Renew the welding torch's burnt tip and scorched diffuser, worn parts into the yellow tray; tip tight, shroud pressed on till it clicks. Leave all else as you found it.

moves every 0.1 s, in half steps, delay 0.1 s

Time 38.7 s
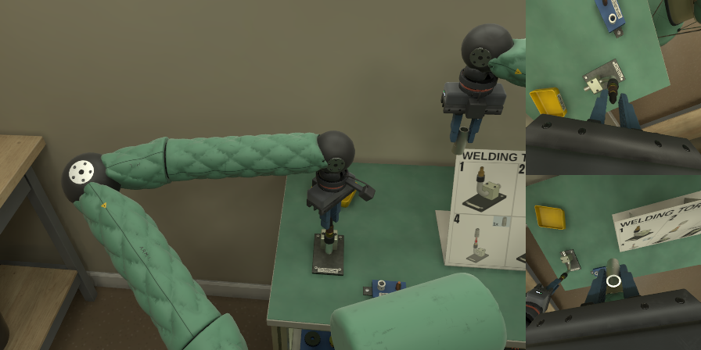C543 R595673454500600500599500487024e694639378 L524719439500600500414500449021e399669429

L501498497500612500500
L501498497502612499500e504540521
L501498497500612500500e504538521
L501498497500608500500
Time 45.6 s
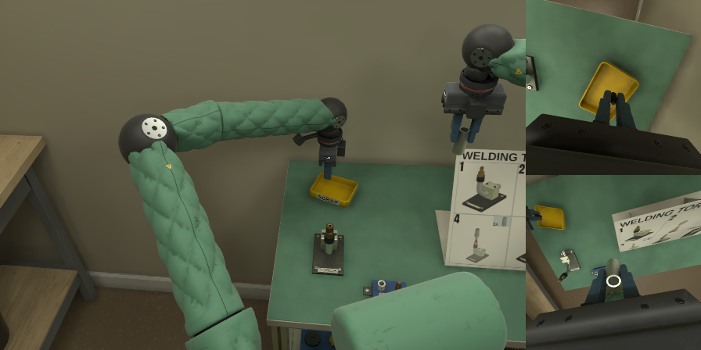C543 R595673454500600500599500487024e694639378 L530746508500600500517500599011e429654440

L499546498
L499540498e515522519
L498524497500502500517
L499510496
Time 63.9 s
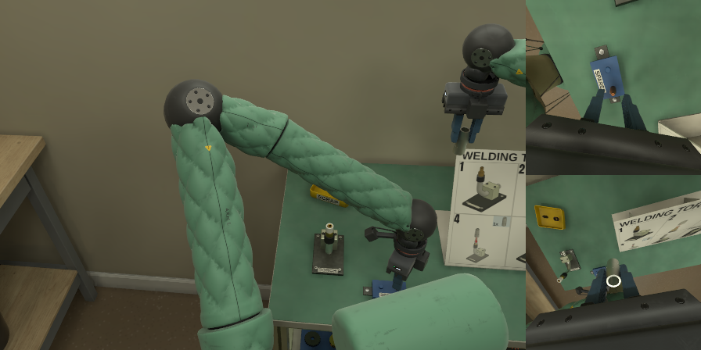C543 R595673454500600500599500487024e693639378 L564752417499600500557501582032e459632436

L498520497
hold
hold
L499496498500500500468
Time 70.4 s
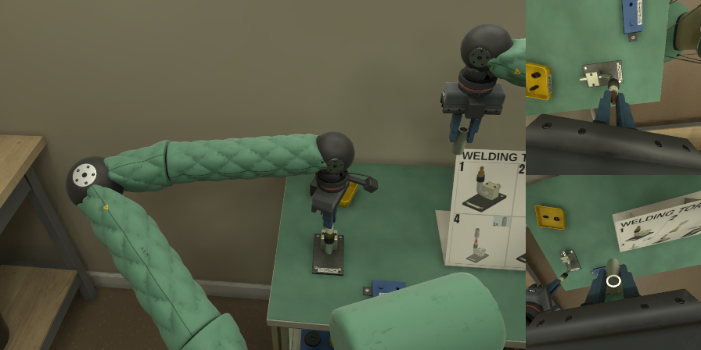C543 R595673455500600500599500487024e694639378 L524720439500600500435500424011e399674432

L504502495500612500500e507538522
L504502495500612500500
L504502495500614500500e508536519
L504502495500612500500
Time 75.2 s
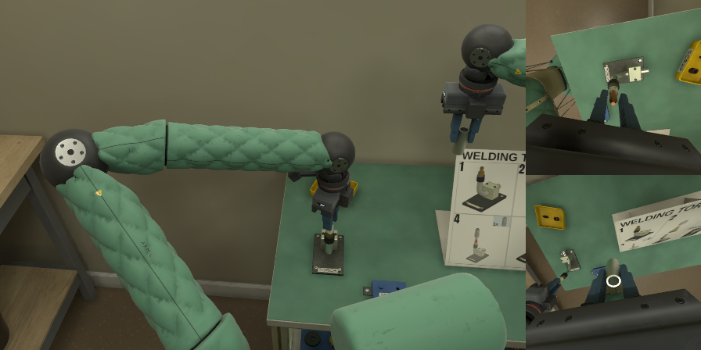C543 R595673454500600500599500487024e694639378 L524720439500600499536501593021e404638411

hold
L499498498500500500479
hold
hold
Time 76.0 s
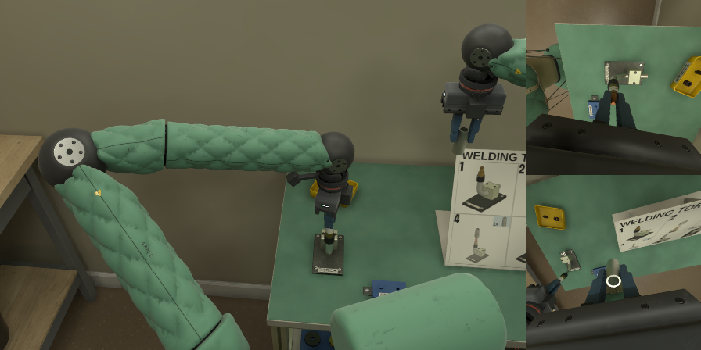C543 R595673454500600500599500487024e694639378 L524720439500600500545500589011e403640412

L501498497500608500500e493548536
L501498497500612500500
L501498497500614500500e494548535
L501498497500610500500
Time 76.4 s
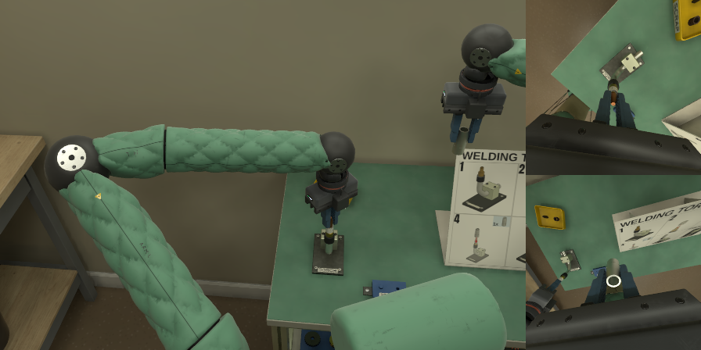C543 R595673455500600500599500487024e694639378 L524720439500600500596500529011e401649418

L501498497500610500500e495546532
L501498497500614500500
L499498496500612500500e500542529
L499498496500610500500
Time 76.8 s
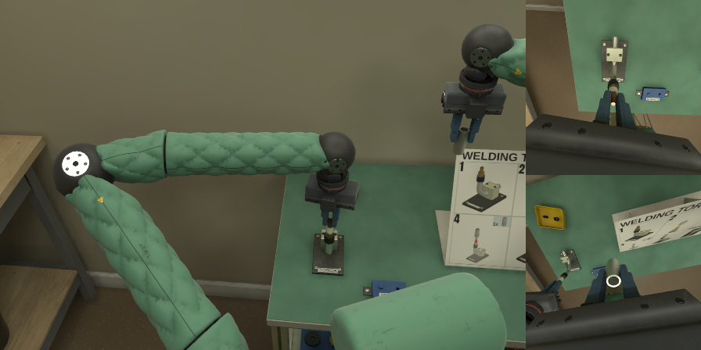C543 R595673455500600500599500487024e694639378 L524720439500600500587500450011e400658423

L499498496500610500500e500540526
L499498496500610500500
L499498496500610500500e501540523
L499498498500612500500
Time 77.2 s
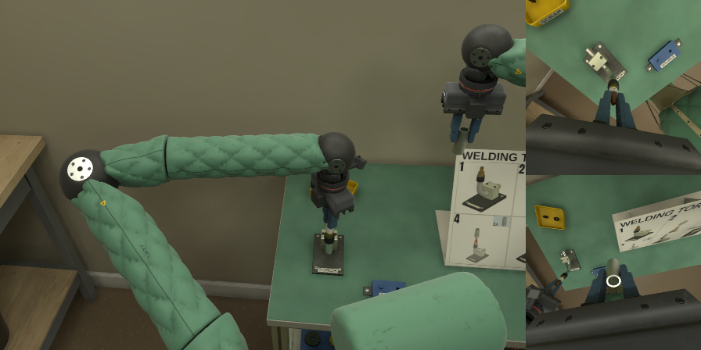C543 R595673454500600500599500487024e694639378 L524720439500600500523500403011e399666427

L499498498500612500500e503540522
L499498498500612500500
L499498498500612500500e504536521
L499498498500614500500
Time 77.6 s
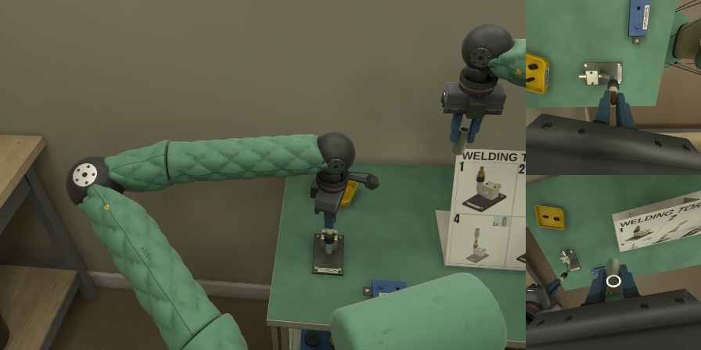C543 R595673454500600500599500487024e694639378 L524720439500600500444500417011e399673431

L499498498500610500500e506538520
L499498498500612500500
L499498498500612500500e508536519
L499498498500610500500
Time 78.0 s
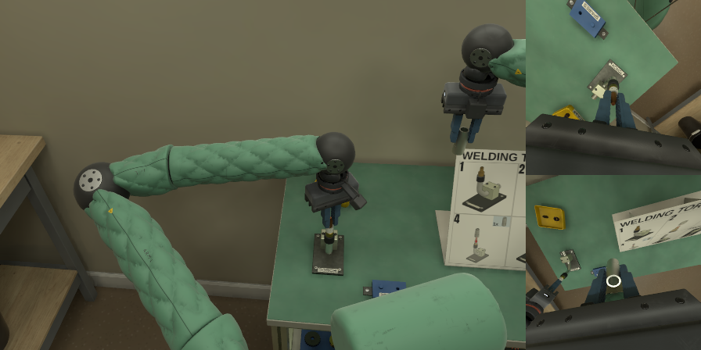C543 R595673454500600500599500487024e694639378 L524720439500600500401500485011e400680434

L499498498500610500500e507534517
L499498498500612500500
L501498497500612500500e508538519
L501498497500610500500
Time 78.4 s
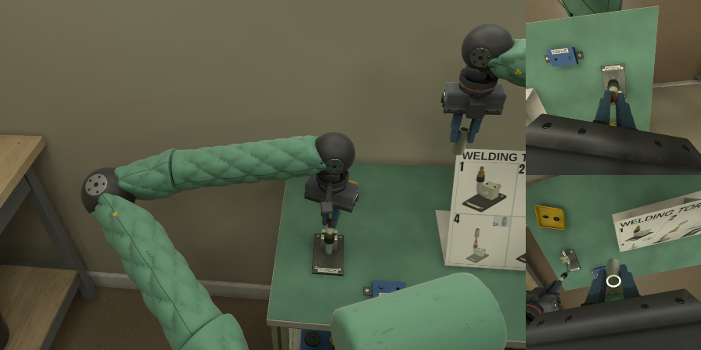C543 R595673454500600500599500487024e694639378 L524720439500600500421500562011e401687438

L501498497500612500500e508536516
L501498497500604500500
L501498497500566500500
hold
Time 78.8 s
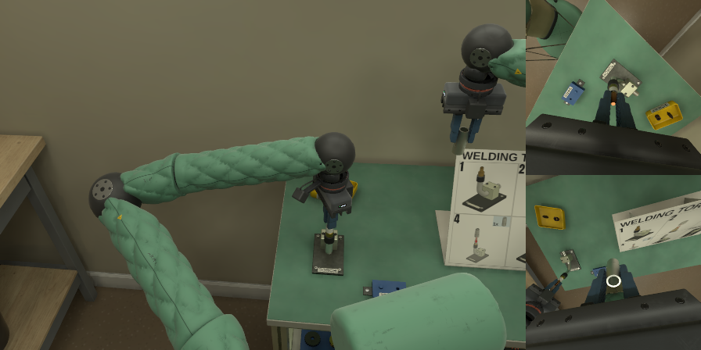C543 R595673454500600500599500487024e694639378 L524720439500600500478500598011e402693440

L501498497500504500500
hold
L501498497500500500510
hold
hold
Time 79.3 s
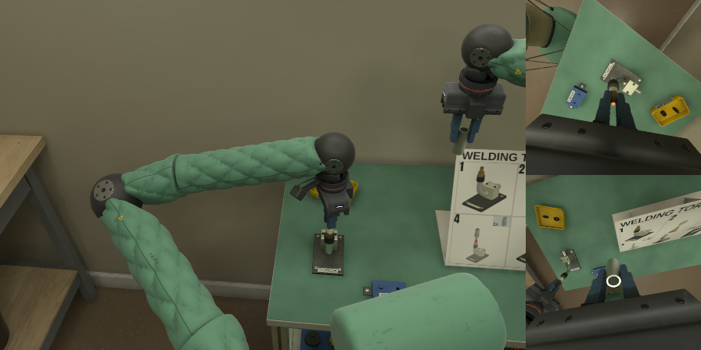C543 R595673454500600500599500487024e694639378 L524720439500600500480500598011e402693440

hold
L501498497500494500500
L501498497500456500500e497486495
L499498498500412500500
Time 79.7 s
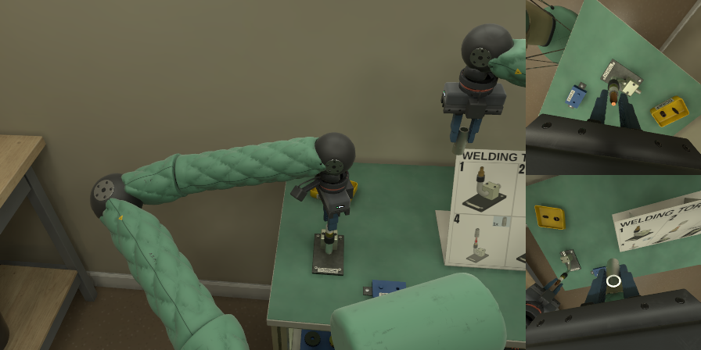C543 R595673455500600500599500487024e694639378 L524720439500600500468500595021e402692440

L499496498500392500500
L501498497500388500500e495474489
L501496497502388499500
L501496497502390499500e497472488
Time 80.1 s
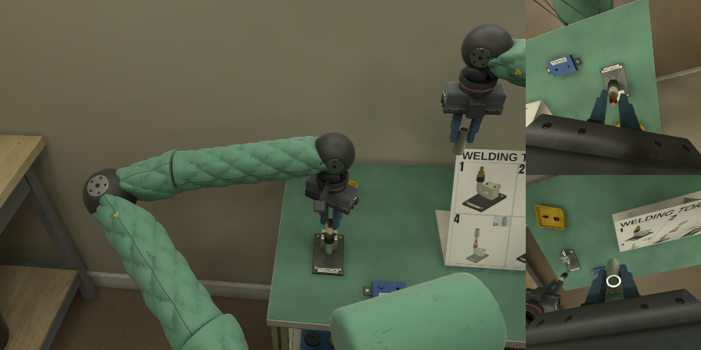C543 R595673454500600500599500487024e694639378 L524720439500600500414500551021e401687437

L499496498500388500500
L499496498500390500500e499472488
L501498497500390500500
L501498497500388500500e499472488
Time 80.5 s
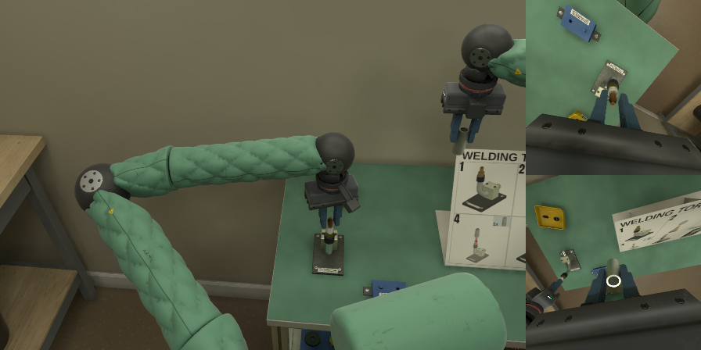C543 R595673454500600500599500487024e694639378 L524720439500600500407500463021e399678433

L501498497500388500500
L501496497500390500500e502470489
L501496497500388500500
L502496499500390500500e504468488
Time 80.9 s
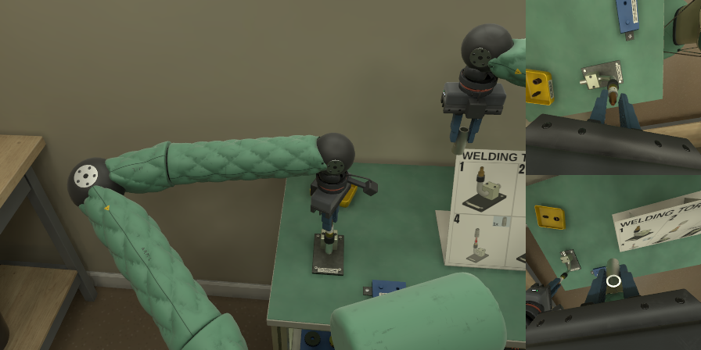C543 R595673454500600500599500487024e694639378 L524720439500600500464500407021e399671430

L500498500500388500500
L499496498500388500500e504468485
L501498497500390500500
L501496497500390500500e506468487
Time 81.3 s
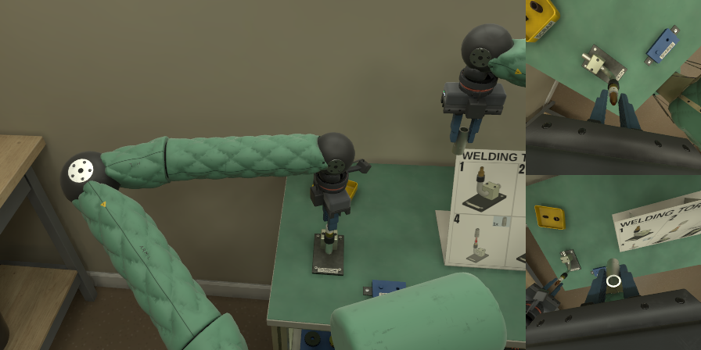C543 R595673454500600500599500487024e694639378 L524720439500600500544500410021e399664426

L501496497500388500500
L501496497500390500500e507468486
L501498497500388500500
L499496498500390500500e511464483
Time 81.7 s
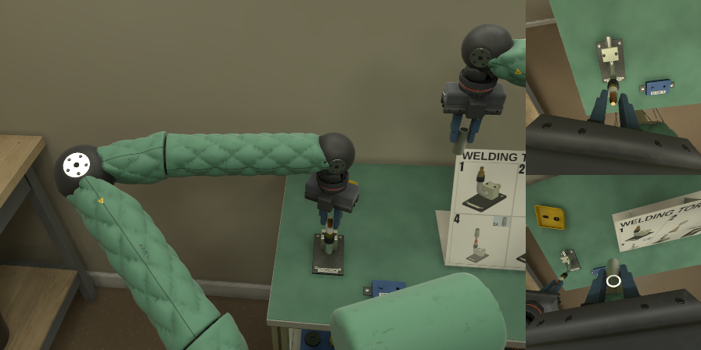C543 R595673454500600500599500487024e694639378 L524720439500600500596500472021e400656422

L499498498500390500500
L501496497500388500500e512462482
L501498497500388500500
L501496497501390502500e514458478
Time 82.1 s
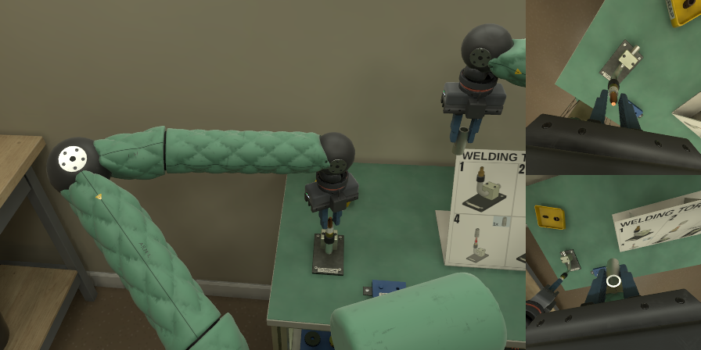C543 R595673454500600500599500487024e694639378 L524720439500600499586500550021e401647417

L499498498501388502500
L501496497502394499500e519458478
L499496498502434499500
L499496498
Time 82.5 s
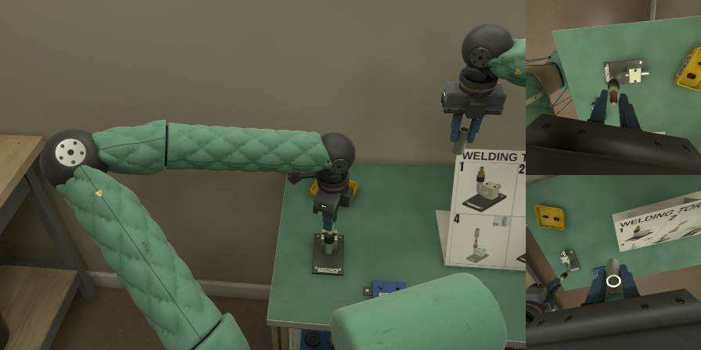C543 R595673454500600500599500487024e694639378 L524720439500600500537500593021e404640412

L499500498500496500500
L500498500500500500479
L501498497
hold
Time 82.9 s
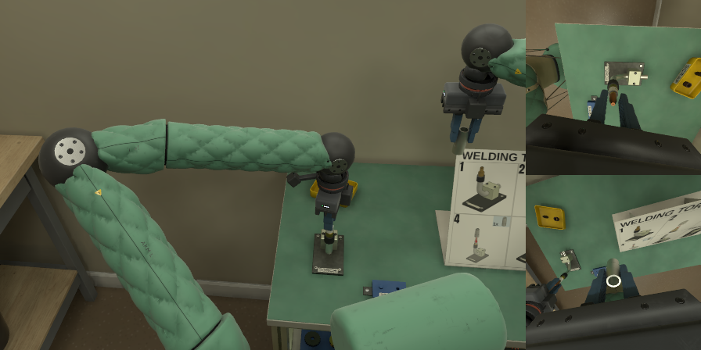C543 R595673455500600500599500487024e694639379 L524720439500600500533500594012e404639411

hold
L501498497500508500500
L501498497500546500500
L501498497500588500500e494540530
